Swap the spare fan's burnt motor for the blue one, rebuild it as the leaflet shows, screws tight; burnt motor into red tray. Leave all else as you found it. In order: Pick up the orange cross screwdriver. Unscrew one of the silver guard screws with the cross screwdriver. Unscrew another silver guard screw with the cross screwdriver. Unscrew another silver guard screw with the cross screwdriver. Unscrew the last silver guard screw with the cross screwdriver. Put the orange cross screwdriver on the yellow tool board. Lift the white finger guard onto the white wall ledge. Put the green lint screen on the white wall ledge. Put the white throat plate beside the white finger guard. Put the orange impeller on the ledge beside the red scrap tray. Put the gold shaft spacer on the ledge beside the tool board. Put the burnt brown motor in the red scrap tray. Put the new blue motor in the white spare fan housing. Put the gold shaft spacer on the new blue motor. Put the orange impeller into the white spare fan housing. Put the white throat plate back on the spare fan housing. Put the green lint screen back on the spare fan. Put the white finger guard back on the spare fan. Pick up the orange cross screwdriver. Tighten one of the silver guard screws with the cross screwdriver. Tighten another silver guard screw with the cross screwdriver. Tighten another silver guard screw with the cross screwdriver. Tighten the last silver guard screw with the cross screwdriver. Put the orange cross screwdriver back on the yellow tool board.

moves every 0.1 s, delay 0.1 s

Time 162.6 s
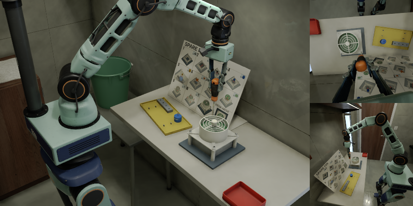C533 R560678562500600501418500557031e488577521

R500502500500441500500
R500502500500441500500
R500502499501442500500
R500502499501441501500
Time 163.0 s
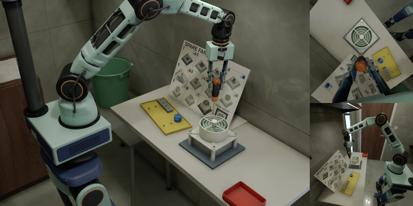C533 R560677562499600501404500472031e491579515

R500502500500441500500
R500502500500441500500e509509484
R500502499500441500500
R501502499501441501500
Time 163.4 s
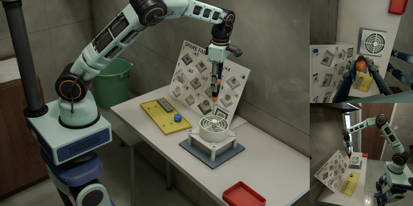C533 R560677562499600500462500407031e494582510

R501501499500446501500
R500498500500469500500
R500494499500498500500
R500494500500527500500
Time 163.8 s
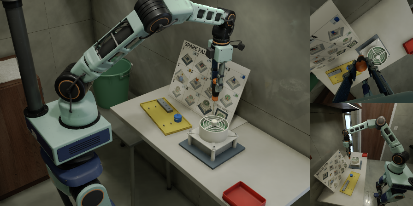C533 R560677562499600500532501405031e497585505

R499498501500548500500
R500500501500556500500
R500499500500558500500
R500499500500557500500
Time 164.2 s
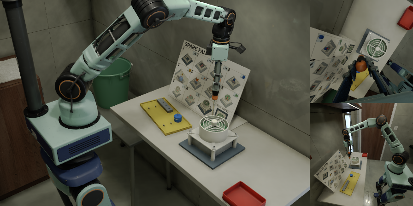C533 R560676562499600501472501404031e494582509

R500500500500557500500
R500499500500558500500e494495510
R500499500500558500500
R500500500500558500500
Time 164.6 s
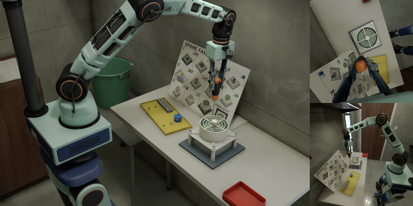C533 R560676562499600502408500461031e491579514

R500500501500558500500
R500500500499558500500
R500499500499558500500
R501499500500558500500
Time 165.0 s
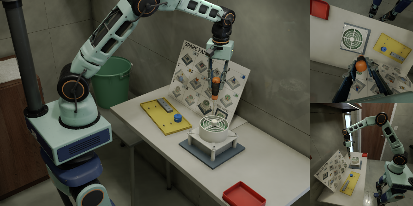C533 R560676562500600501411499547031e488577520

R501500500500558500500
R500500500500558500500
R500500500500558500500
R500500500500558500500
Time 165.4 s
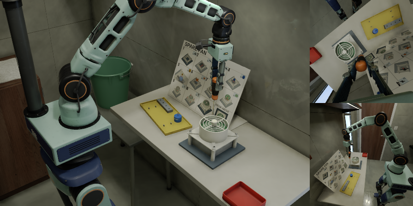C533 R561676562500600501481499598031e486576526

R500500500500558500500e496499509
R500499500500558500500
R500499499500558500500
R499500499500558500500
